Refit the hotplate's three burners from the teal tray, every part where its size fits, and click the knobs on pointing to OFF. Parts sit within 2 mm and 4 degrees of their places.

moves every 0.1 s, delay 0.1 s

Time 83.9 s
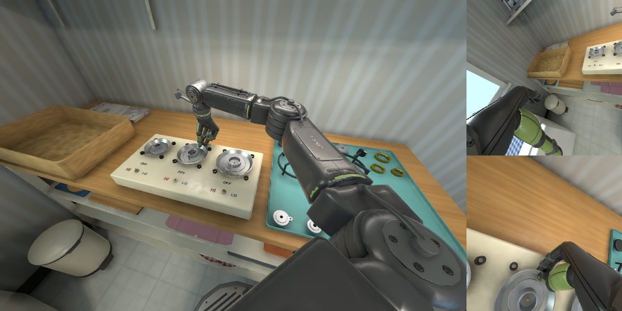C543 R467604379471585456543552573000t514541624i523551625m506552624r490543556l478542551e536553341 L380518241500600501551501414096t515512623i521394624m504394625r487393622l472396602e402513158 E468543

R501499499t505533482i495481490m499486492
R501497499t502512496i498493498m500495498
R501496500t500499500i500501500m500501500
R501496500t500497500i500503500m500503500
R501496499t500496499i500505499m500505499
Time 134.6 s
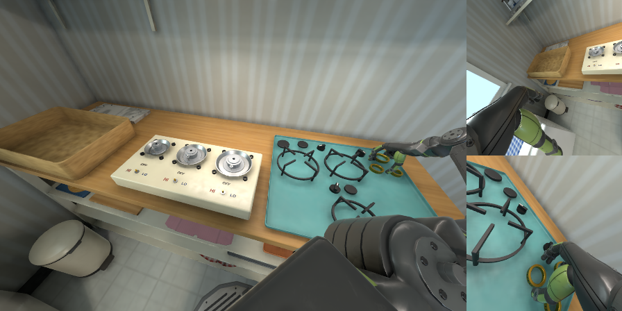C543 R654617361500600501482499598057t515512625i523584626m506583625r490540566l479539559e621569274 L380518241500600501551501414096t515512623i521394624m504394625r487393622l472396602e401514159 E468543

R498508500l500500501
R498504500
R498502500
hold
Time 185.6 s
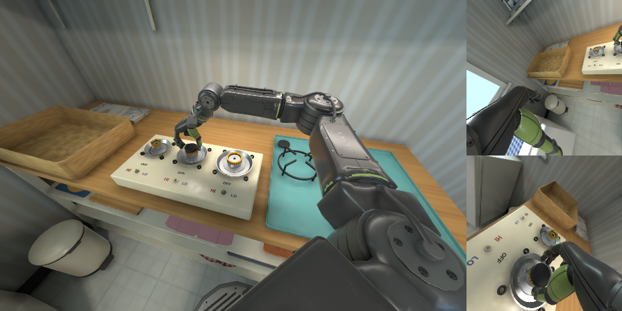C543 R460593366500600501404500528055t515512625i524582625m506582625r490540565l479539559e556549340 L380518241500600501551501414096t515512623i521394624m504394625r487393622l472396602e402513158 E468543

R501477500
R501483500
R501491500
R501496499
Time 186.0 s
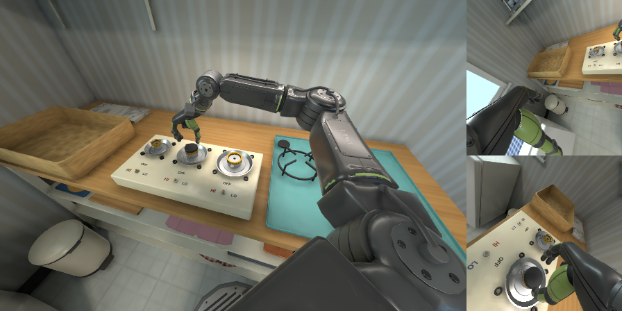C543 R460585366500600501404500528055t515512625i524582625m507582625r490540566l479539560e556546340 L380519241500600501551501414096t515512623i521394624m504394625r487393622l472396602e402513158 E468543

hold
hold
hold
B501502497
B504507488
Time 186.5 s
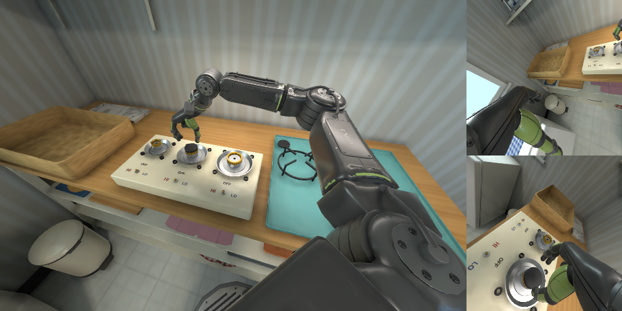C543 R460585366500600501404500528055t515512625i524582625m507582625r490540566l479539560e555546340 L380518241500600501551501414096t515512623i521394624m504394625r487393622l472396602e402513158 E468543

B508514476
B513521463
B517527452
B521533442
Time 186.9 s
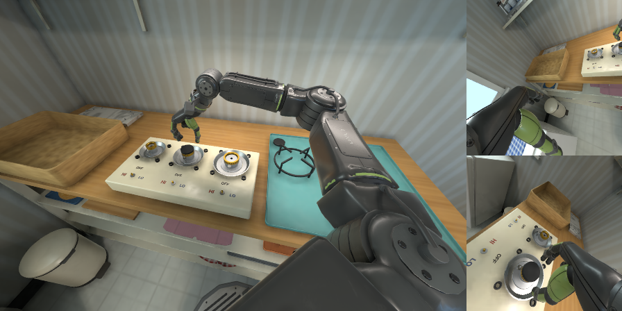C543 R459585366500600501404500528055t515512625i524582625m507582625r490540566l479539560e554546340 L380518241499600501551501414096t515512623i521394624m504394625r487393622l472396602e401513158 E468543

B524537435
B526540430
B526542427
B527543424
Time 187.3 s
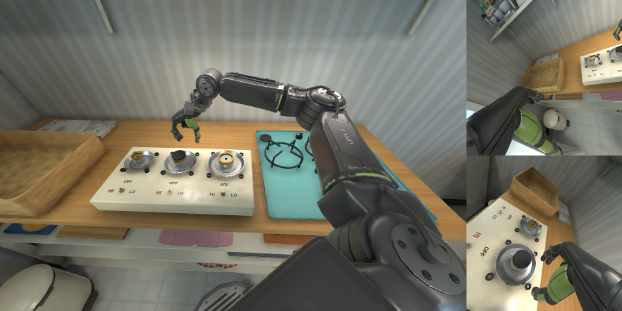C543 R460585366500600501404500528055t515512625i524582625m507582625r490540566l479539560e556546341 L380519241500600501551501414096t515512623i521394624m504394625r487393622l472396602e402513159 E468543

B527541426
B526539429
B524536435
B521532443
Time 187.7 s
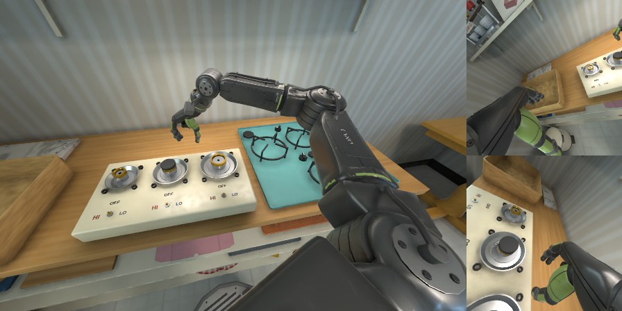C543 R460585366500600501404500528055t515512625i524582625m507582625r490540566l479539560e556546341 L380519241500600501551501414096t515512623i521394624m504394625r487393622l472396602e403513159 E468543

B517527452
B513522462
R503498499 B509515474
B504507487
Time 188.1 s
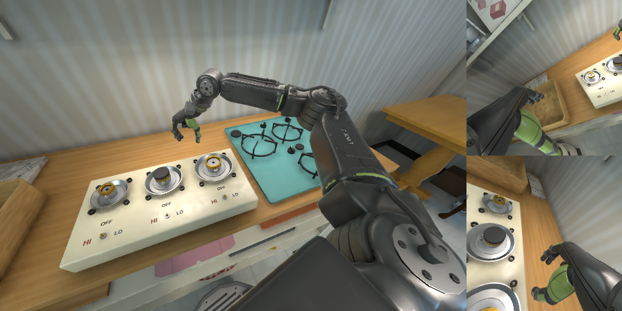C543 R460585366500600500404500528055t515512625i524582625m507582625r490540566l479539560e557546340 L381519241500600500551500414096t515512623i521394624m504394625r487393622l472396602e403513158 E468543

hold
hold
hold
hold
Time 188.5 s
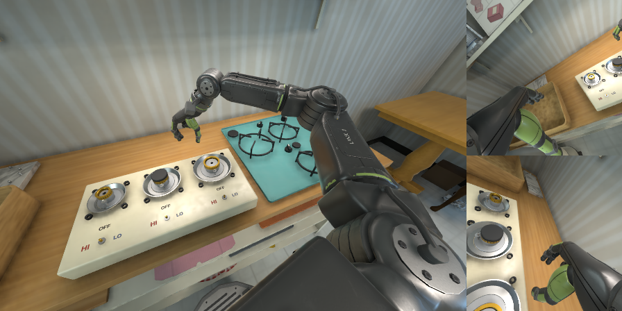C543 R460585366500600501404500528055t515512625i524582625m507582625r490540566l479539560e556546340 L381518241500600501551501414096t515512623i521394624m504394625r487393622l472396602e402513158 E468543

hold
hold
hold
hold
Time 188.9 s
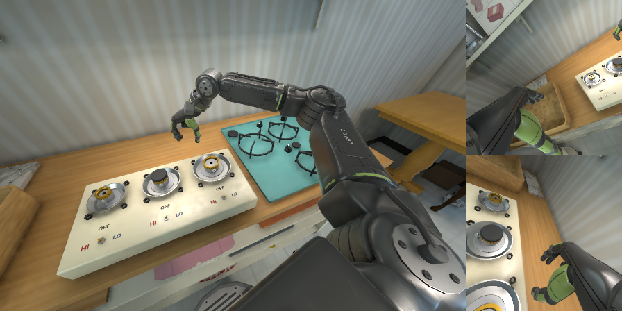C543 R460585366500600501404500528055t515512625i524582625m507582625r490540566l479539560e556546340 L380519241500600501551501414096t515512623i521394624m504394625r487393622l472396602e402513158 E468543

R503499500t500499500i500501500m500501500
R506501506500503500500t500491500i500509500m500509500
R510505513500508500500
R518510525500514500500
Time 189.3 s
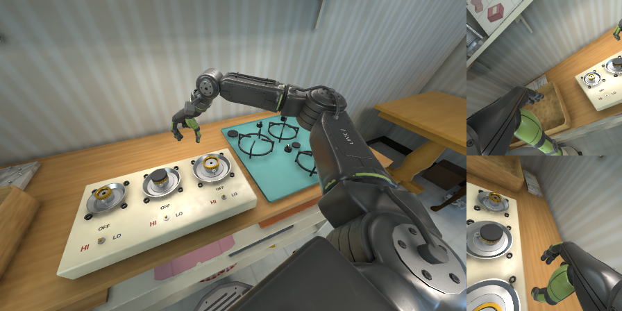C543 R460585367500600501404500529059t515510625i524584625m507584626r490540566l479539560e556546340 L380518241500600501551501414096t515512623i521394624m504394625r487393622l472396602e402513158 E468543

R525513535500518500500
R530515541500522501500
R532517544500524500500e511504498
R532517544500524500500e506501499
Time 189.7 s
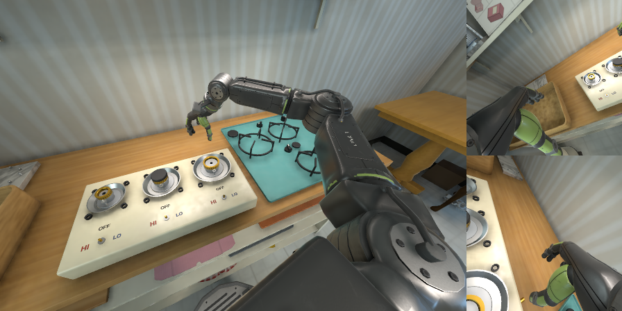C543 R470591381500600500415500553073t515503625i524591625m507591625r490540566l479539560e561549339 L380518241500600501551501414096t515512623i521394624m504394625r487393622l472396602e402513158 E468543

R531516544501523500500
R531517544501523500500
R531517543501524500500
R531516543501524500500
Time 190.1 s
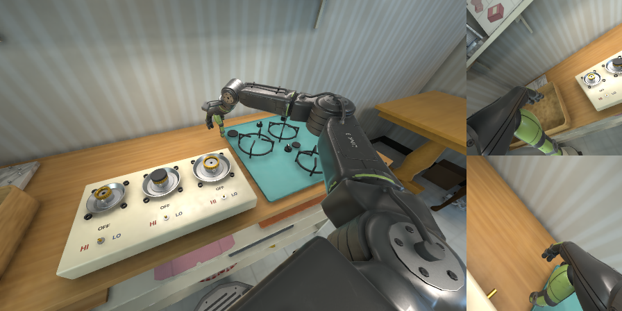C543 R484599401500600499439500579073t515503625i524591625m507591625r490540566l479539560e562550339 L380518241500600501551501414096t515512623i521394624m504394625r487393622l472396602e402513158 E468543

R529516542501522500500
R526514537501520500500
R521511530501517500500
R514506520501511500500e486501503
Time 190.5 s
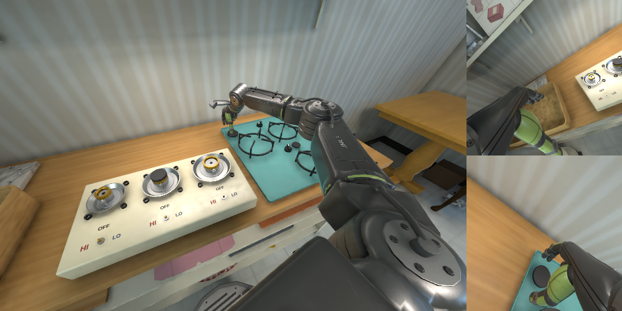C543 R497607419500600499470500595073t515503625i524591625m507591625r490540566l479539560e557554340 L380518241500600501551501414096t515512623i521394624m504394625r487393622l472396602e402513158 E468543

R509503511500506500500
R504500505501503500500
hold
R501499499500500499500
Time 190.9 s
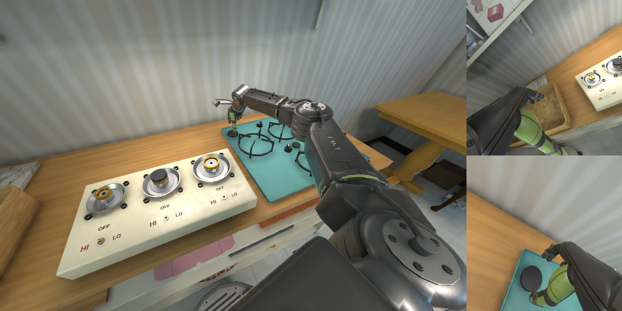C543 R501609425499600500481500598073t515503625i524591625m507591625r490540566l479539560e553555341 L380518241500600501551501414096t515512623i521394624m504394625r487393622l472396602e402513158 E468543

hold
R500499499500500500500
R500501499i500499500
R500508497t500506500i500497500m500497500r500500499l500500499
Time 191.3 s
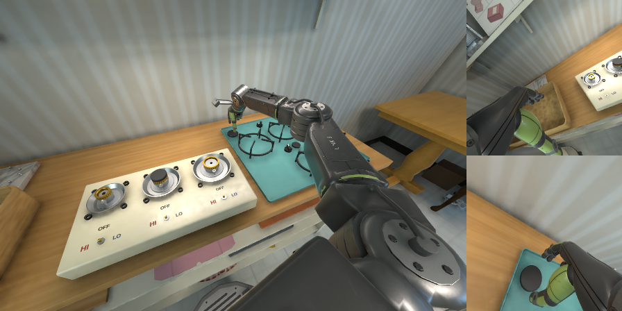C543 R501609425500600500481500598073t515503625i524591625m507591625r490540566l479539560e553555341 L380518241500600501551501414096t515512623i521394624m504394625r487393622l472396602e402513158 E468543

R501515496t500501500i500499500m499500500r499500500l500499500
R501517497501500501500t500507500i500496500m500496499r500500499l500500499
R501516498t500498500i500501500m500500499r500500501l500500501
R501512499500500500500i500501500m501500500
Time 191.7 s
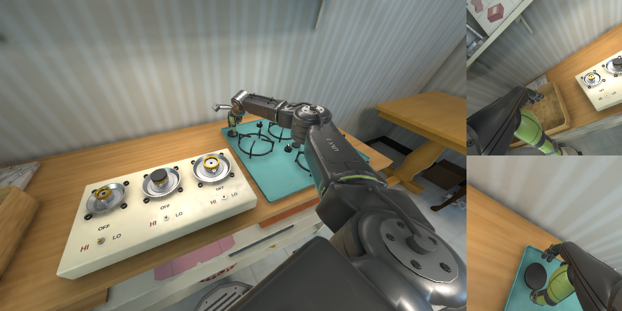C543 R501615425500600500481499598068t515506625i524589625m506589625r490540565l479539559e554557341 L380518241500600501551501414096t515512623i521394624m504394625r487393622l472396602e402513158 E468543

R500508499m500501501
R500505499
R501502499
hold
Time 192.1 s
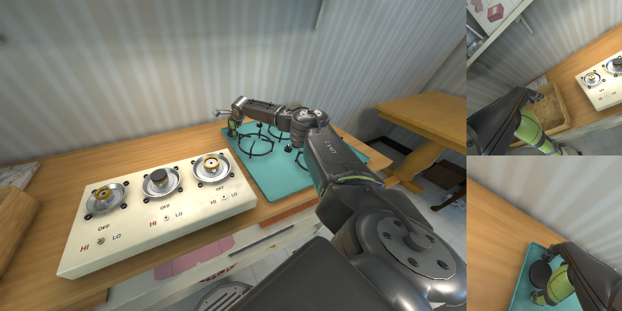C543 R501620424500600500481500598070t515504625i524589625m506589626r490540566l479539560e553560340 L380518241500600501551501414096t515512623i521394624m504394625r487393622l472396602e402513158 E468543

hold
R501499500
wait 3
Rt500504500i500495500m500495500
hold
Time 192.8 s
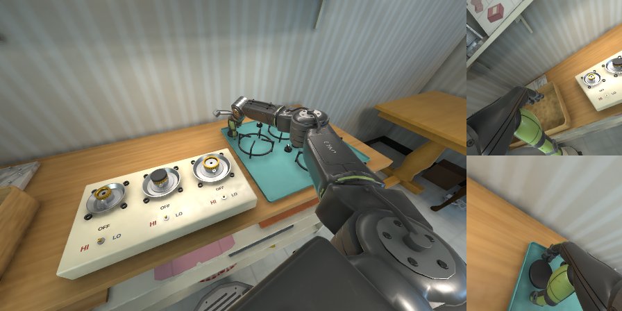C543 R501620424500600500481500598070t515504625i524589625m506589626r490540566l479539560e553560341 L380518241500600501551501414096t515512623i521394624m504394625r487393622l472396602e402513158 E468543

Rt500504500i500495500
Rt500504500i500495500m500495500
Rt500504500i500495500m500495500
Ri500495500m500495500
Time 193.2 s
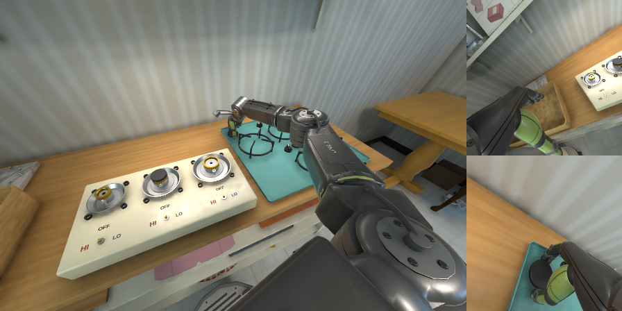C543 R501620424500600500481500598060t515508625i524584625m506584626r490540566l479539560e553560341 L380518241500600501551501414096t515512623i521394624m504394625r487393622l472396602e402513158 E468543

Rt500504500i500495500m500494500
Rt500499500i500501500m500498500
Rt500506500i500498500m500497499r500500499l500500499
Rt501514498i499495499m500495498r500500497l501500497
Rt501519498i499491499m500492498
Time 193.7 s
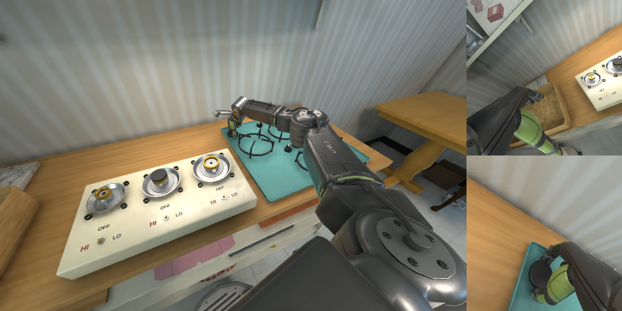C543 R501620424500600500481500598055t515510625i524580625m506580626r490540566l479539560e553560341 L380518241500600501551501414096t515512623i521394624m504394625r487393622l472396602e402513158 E468543

Rr500500497
Rt501518498i499490499m500490498r500500497l501500497
hold
Rr500500497
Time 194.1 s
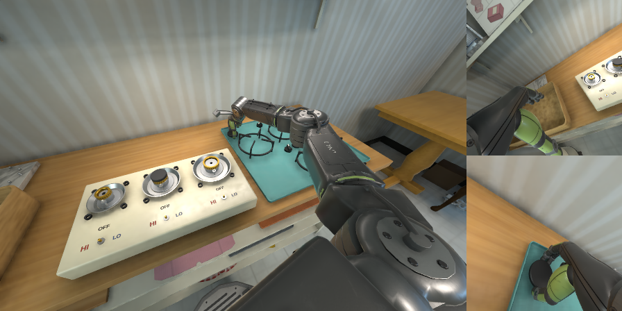C543 R501620424500600500481500598052t515512624i524580625m506579625r490540562l479539556e553560340 L380518241500600501551501414096t515512623i521394624m504394625r487393622l472396602e402513158 E468543

Rr500500497l500500498
hold
R500494498r500501497l500500498
R500485498500499500500
R499470493500495500500
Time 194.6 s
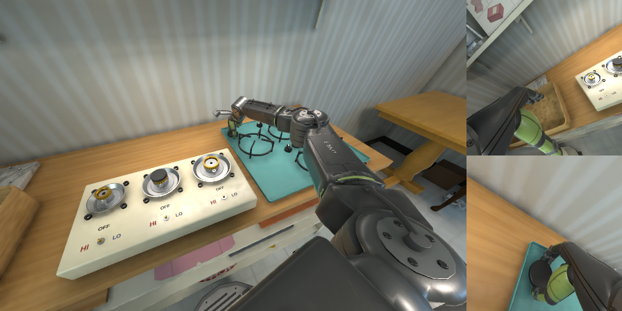C543 R501620424500600500481500598052t515512624i524579625m506579625r491540559l479539553e553559340 L380518241500600501551501414096t515512623i521394624m504394625r487393622l472396602e402513158 E468543

R496455483500488500500t500519497r499501499l500501499e521479498
R494447472500483500500e527476495
R491447462500480501500e530479493
R489457454499477500500r500501499l500501499e529485491
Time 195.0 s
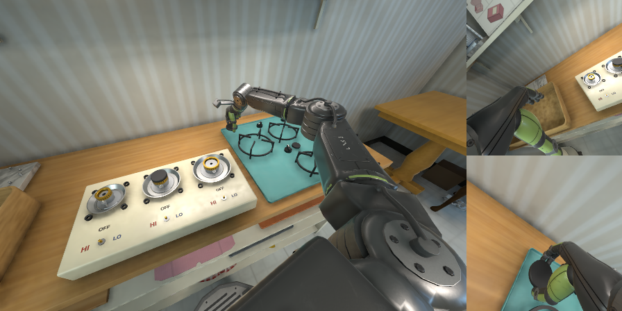C543 R499603418500600501466499594052t515512624i524579625m506579625r490541557l479540552e562552339 L380519241500600501551501414096t515512623i521394624m504394625r487393622l472396602e402514157 E468543

R487464449499476500500
R486475445499475500500
R485486442499474500500
R485493439499473500500
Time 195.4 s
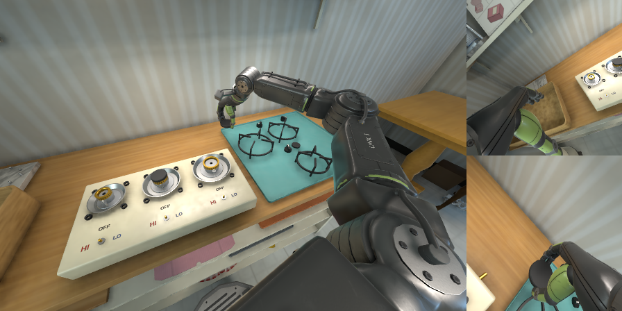C543 R494588397500600501436499577052t515512624i524579625m506579625r490542556l478541551e573547336 L380519241500600501551501414096t515512623i521394624m504394625r487393622l472396602e402514158 E468543

R485498439499474500500
R484501438498474500500e509501496
R485503439498474500500e504500498
R486505443499475500500e502501499
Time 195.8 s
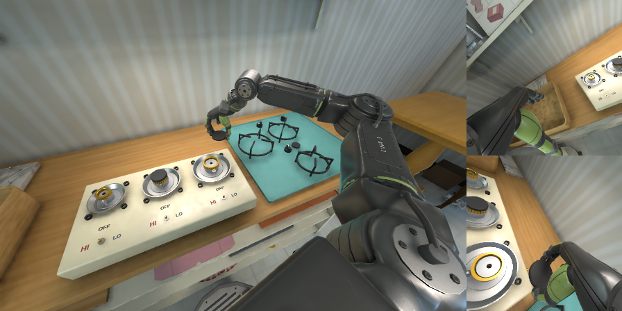C543 R487587371500600501411500546052t515512624i524579625m506579625r490542556l478541551e579548333 L380519241500600501551501414096t515512623i521394624m504394625r487393622l472396602e402514158 E468543

R488507452499479501500
R491508466499485501500
R495509481499492500500
R499507492499497500500
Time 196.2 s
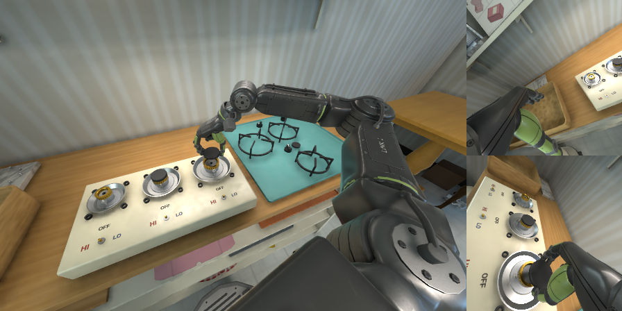C543 R481590351500600501401500517052t515512624i524579625m506579625r490542556l478541551e579549333 L380519241500600501551501414096t515512623i521394624m504394625r487393622l472396602e402513158 E468543

R500503498
hold
hold
hold
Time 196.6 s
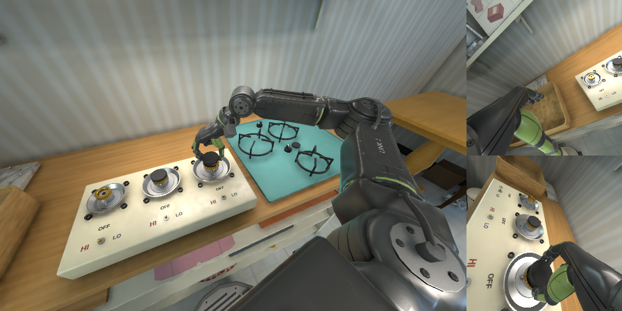C543 R481592349500600500401500514052t515512624i524579625m506579625r490542556l478541551e579550333 L380519241500600501551501414096t515512623i521394624m504394625r487393622l472396602e402513158 E468543

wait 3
R500501500
R500504501500499501500
R500504501
R501503500
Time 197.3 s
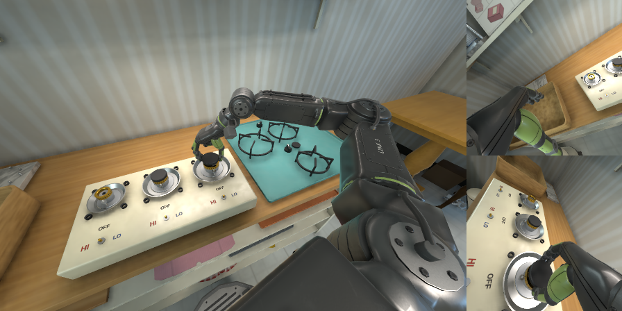C543 R481594349499600500401499513052t515512624i524579625m506579625r490542556l478541551e579550333 L380519241500600501551501414096t515512623i521394624m504394625r487393622l472396602e402513158 E468543

R501503499
R501504499
R500504500
R500503500
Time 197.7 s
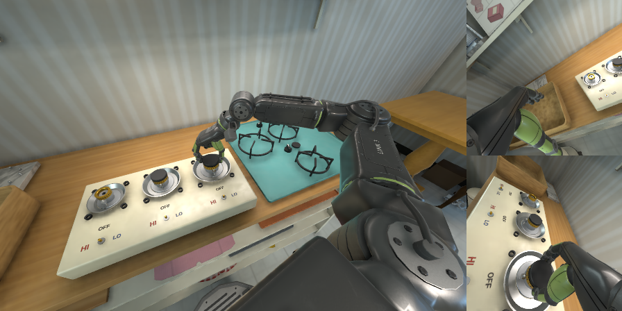C543 R480596349499600500401499513052t515512624i524579625m506579625r490542556l478541551e579551333 L380519241500600501551501414096t515512623i521394624m504394625r487393622l472396602e402513158 E468543

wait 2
R501500499t501509499i500495499m500495499
Rt500499500i500499500m500499500
Rt500498500i500502500m500502500
Rt500496500i500505500m500505500
Rt500497500i500505500m500505500
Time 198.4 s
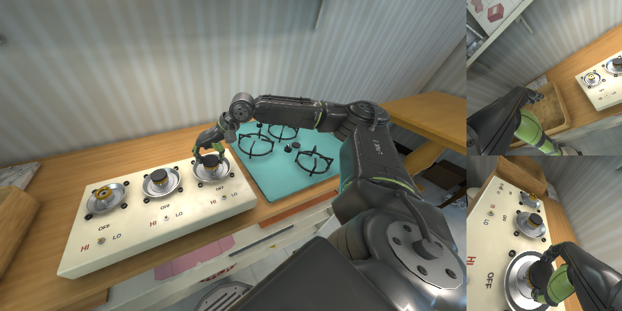C543 R480596349499600500401499513056t515509624i524580625m506580625r490542556l478541551e579552333 L380519241500600501551501414096t515512623i521394624m504394625r487393622l472396602e402513158 E468543

hold
Rt500499500m500502500r500500503l500500503
Rt500501500r500499504l500499503
Rm500501500r500498507l501498506
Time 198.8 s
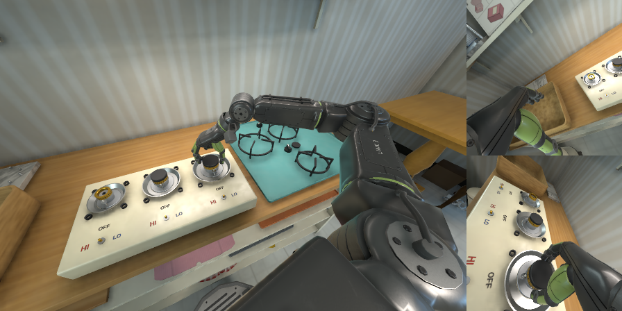C543 R480596349499600500401499513063t515507624i524585625m506584625r490542558l478541553e579552333 L380519241500600501551501414096t515512623i521394624m504394625r487393622l472396602e402513158 E468543

hold
Rr500499504l501499504
Rr500500502
Rr500500502l500500502
R501495500500501500500t500499500i500502500m500502500r500500502
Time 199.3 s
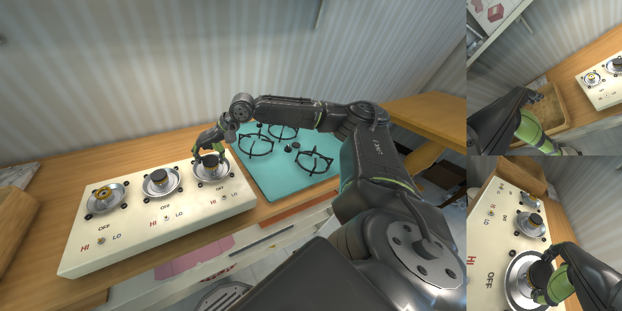C543 R480596349499600500401499513062t515508624i524585625m506585625r490540564l479539558e579552333 L380519241500600501551501414096t515512623i521394624m504394625r487393622l472396602e402513158 E468543

R502486501500502500500
R509482505500509500500
R521485511500520500500
R531491515500528500500
